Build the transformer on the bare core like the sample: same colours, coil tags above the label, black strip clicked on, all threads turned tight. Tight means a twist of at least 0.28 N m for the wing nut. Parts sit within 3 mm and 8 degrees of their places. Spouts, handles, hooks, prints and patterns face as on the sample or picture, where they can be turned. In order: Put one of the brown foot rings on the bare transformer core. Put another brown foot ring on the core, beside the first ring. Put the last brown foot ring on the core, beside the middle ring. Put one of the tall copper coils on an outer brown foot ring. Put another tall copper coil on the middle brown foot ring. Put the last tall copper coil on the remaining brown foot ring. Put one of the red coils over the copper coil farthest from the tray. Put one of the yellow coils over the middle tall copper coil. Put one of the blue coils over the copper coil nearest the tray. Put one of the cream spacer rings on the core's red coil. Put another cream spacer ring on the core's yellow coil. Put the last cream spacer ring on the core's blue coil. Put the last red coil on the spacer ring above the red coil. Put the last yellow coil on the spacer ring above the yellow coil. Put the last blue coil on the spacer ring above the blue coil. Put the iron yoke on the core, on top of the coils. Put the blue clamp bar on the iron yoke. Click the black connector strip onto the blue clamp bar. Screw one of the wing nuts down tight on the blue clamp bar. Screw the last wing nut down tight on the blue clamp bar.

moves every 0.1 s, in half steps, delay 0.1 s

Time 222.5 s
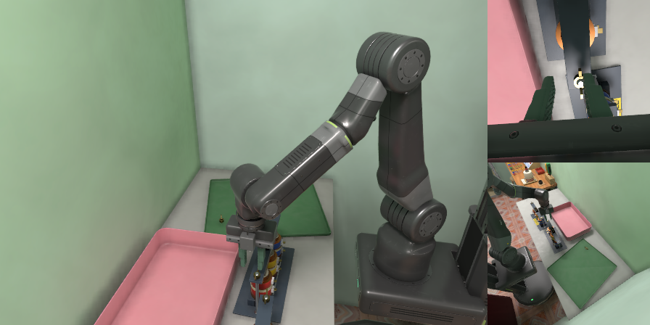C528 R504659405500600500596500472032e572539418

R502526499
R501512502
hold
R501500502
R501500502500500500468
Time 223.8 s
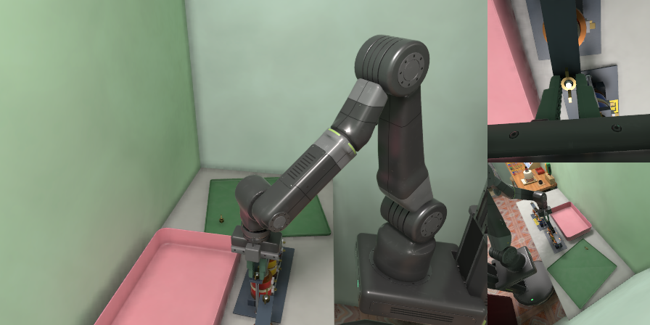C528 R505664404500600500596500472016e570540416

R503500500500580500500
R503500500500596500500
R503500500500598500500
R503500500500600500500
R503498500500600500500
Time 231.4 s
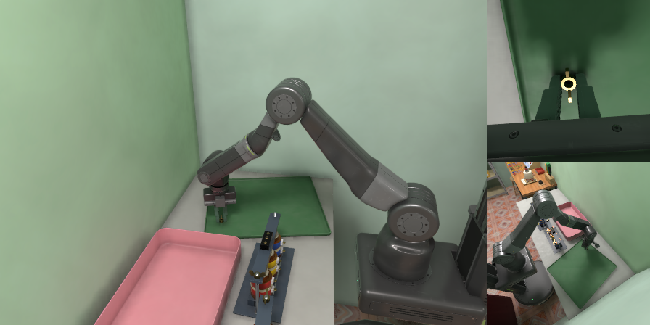C528 R476698503500600500599500511016e529573465

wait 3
R505472497
R510444493500504500500
R525422480500510500500
R542418465500514500500
R555418453500520500500
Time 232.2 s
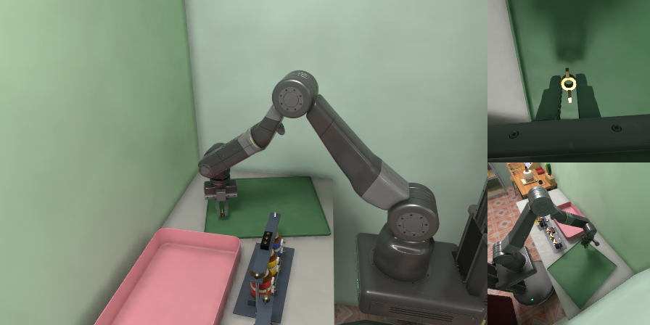C528 R479686500500600500600500506016e537562460

R561424447500524500500
R564430445500524500500
R568434444500526500500
R571440442499526498500
R574444438499528498500
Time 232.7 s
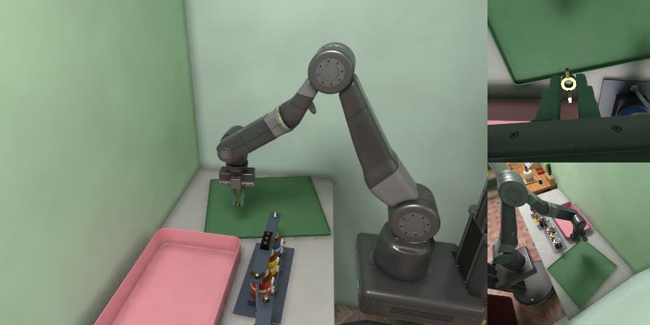C528 R496667486499600501599501483016e558545449

R575448437499528498500
R577454435500528500500
R578466437500528500500
R575482439499528498500
R551508458499520498500
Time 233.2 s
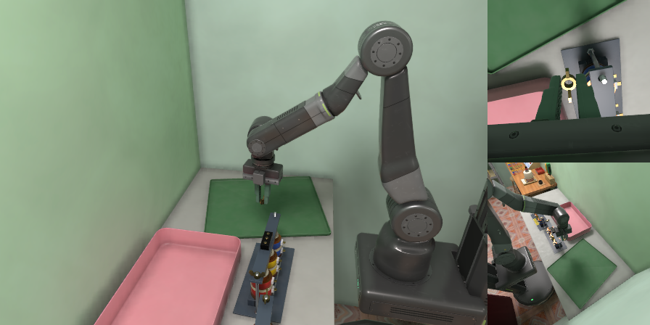C528 R514656471499600501592501461016e577537441

R527528479499510498500
R509526491
hold
hold
hold
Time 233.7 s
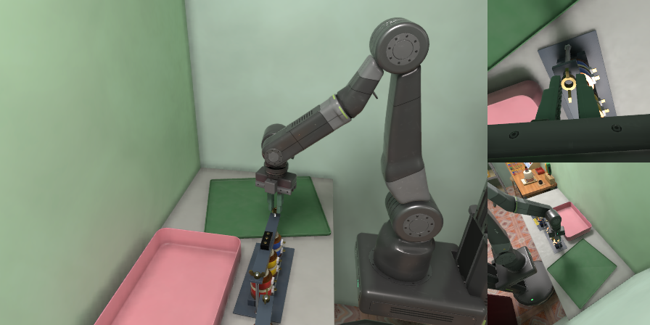C528 R521660465500600500588500452016e581536439

R501502502
R498506501
R500508500
R500508500
R502510499
R502512499500508503500
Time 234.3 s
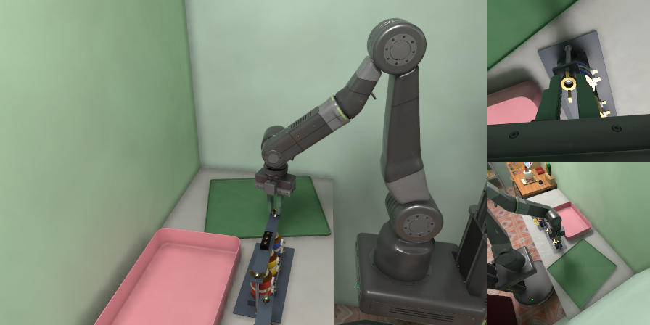C528 R521661465500600500588500452016e579536439

R502508499500546503500
R502502499500588500500
R502502499500610500500
R502502499500614500500
R502502499500614500500
